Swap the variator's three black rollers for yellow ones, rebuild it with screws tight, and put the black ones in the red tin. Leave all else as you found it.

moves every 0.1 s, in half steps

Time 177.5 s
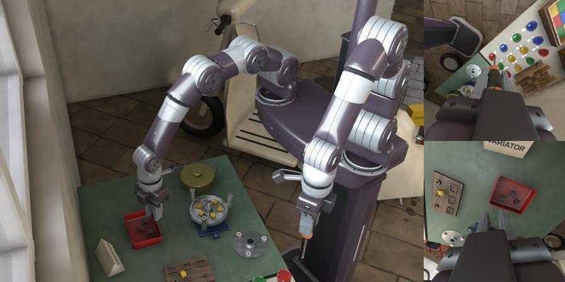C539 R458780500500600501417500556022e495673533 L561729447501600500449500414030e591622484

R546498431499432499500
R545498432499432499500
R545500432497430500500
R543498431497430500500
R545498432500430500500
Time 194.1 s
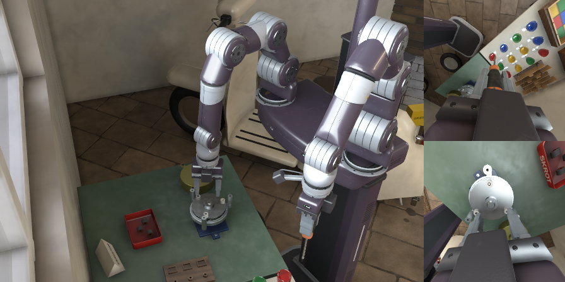C539 R497781530500600500400500508056e510656541 L561729446500600500449500414030e591622484

R476492604500508500500
R476498607500508500500
R478500605500508500500e478500581 Le500498500
R479502604500510500500e490506587 Le500496500
R479510604500510500500e487512584 Le500496500
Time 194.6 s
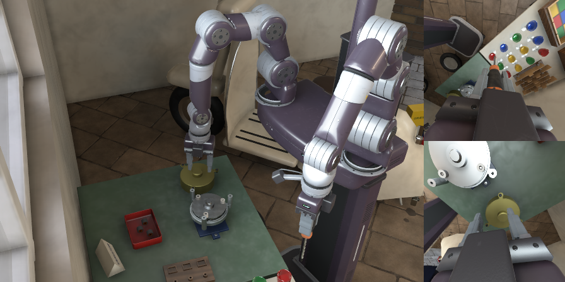C539 R490780558500600499401500516056e503654562 L561729447500600500449500414030e591622484

R484526581e483526561 Le499496499
R491542544501504501500e487542532 Le499496499
R498540517e492540509 Le500496500
R503520506
hold
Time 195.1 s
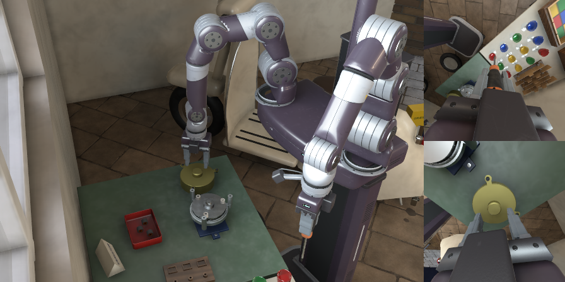C539 R488788569500600500402500519056e501662571 L561729447501600500449500414030e591621483

hold
R501498501500500500500
hold
hold
R500524500
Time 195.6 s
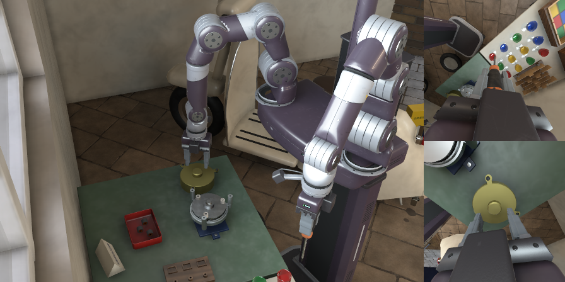C539 R488788569500600500402500519056e501662571 L561729447501600500449500414030e591621483

R499548501
R500548503
R501536501
R503518500
hold
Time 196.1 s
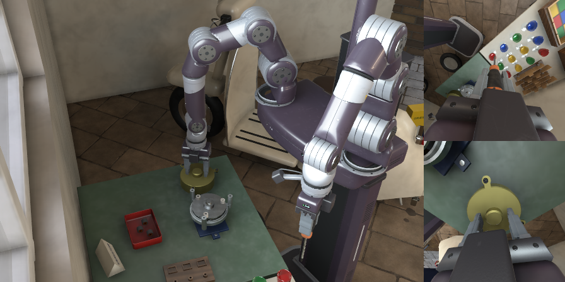C539 R488799569500600500402500519056e497672570 L561729447501600500449500414030e591621483

hold
R501498501500500500460
R501500501500500500460
R501500501500500500460
R501500501500500500490
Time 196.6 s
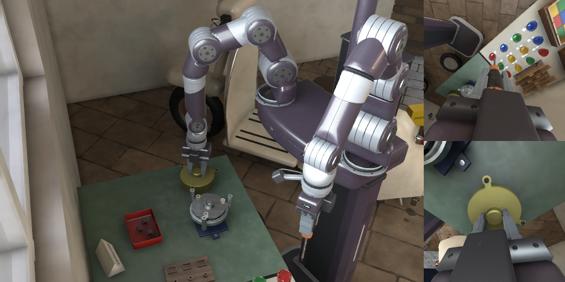C539 R488799569500600500402500519037e497672570 L561729447501600500449500414030e591621483

R501500501500500500490
R501500501500500500490
hold
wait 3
R501468501e523472502
R501436501e544444506
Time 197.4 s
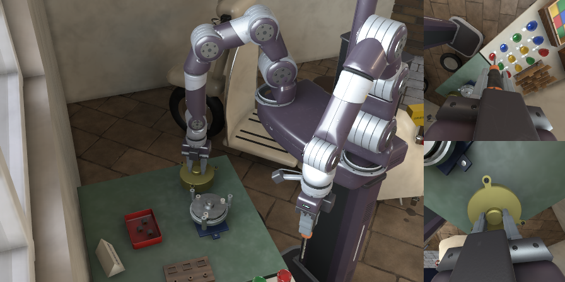C539 R487794569500600500402500519037e499670571 L560729447501600500449500414030e591621483

R503414500
R503404497
R505406480
R510418460
R515448434
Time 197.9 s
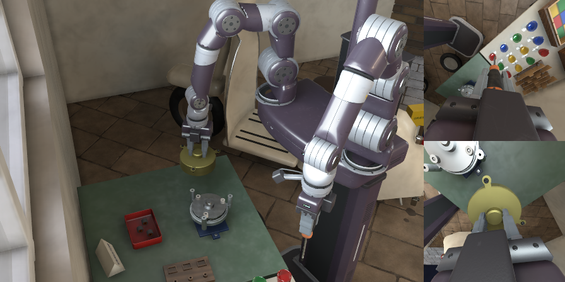C539 R489771563499600501402499519037e512649570 L561729447501600500449500414030e591621483

R520478414
R524494404
R524498402
R524498402
R524500404
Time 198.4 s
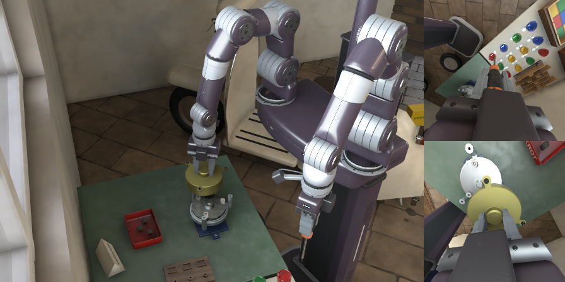C539 R495770537500600501402499519037e518648554 L561729447501600500449500414030e591621483

R521504410
R519512422497502500500
R514526453
R505538483
R501540499
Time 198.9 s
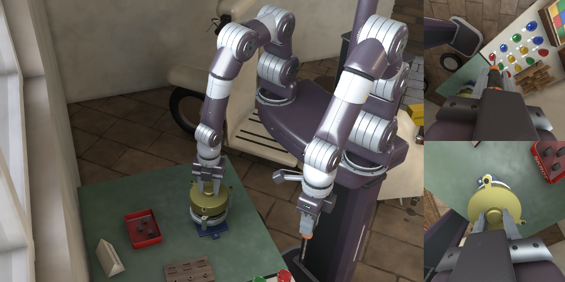C539 R498777523500600500402500520037e518655543 L561729447500600500449500414030e591621483

R501536501
R501520501
R501504501
hold
hold
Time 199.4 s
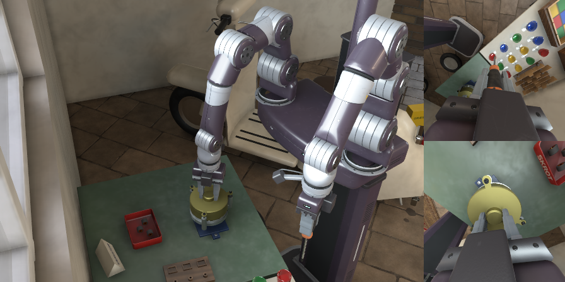C539 R498781523500600500402500520037e517659541 L561729447500600500449500414030e591621483

hold
R501500501
R501502501
R501504501500502500500
R501504501
R500502500
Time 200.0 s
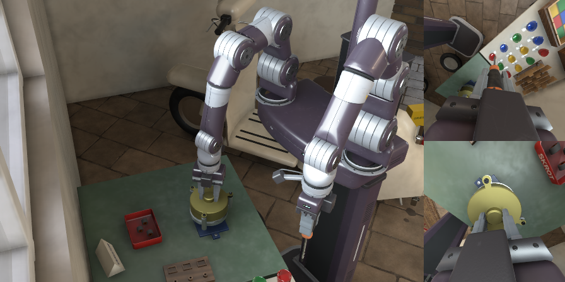C539 R499782523500600500402500521037e516660541 L561729447501600500449500414030e591621483

hold
hold
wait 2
R502504504500498500500
R502508504
R501498501500500500500
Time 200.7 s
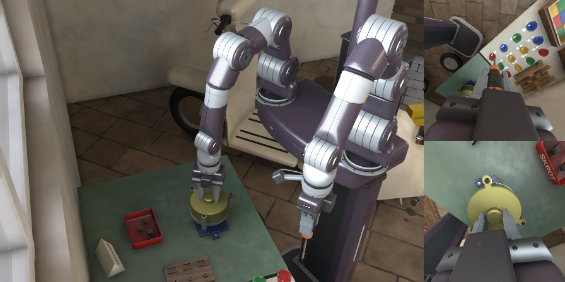C539 R498783523500600500402500521037e516660541 L561729447501600500449500414030e591621483

hold
hold
hold
hold
hold
R500500503
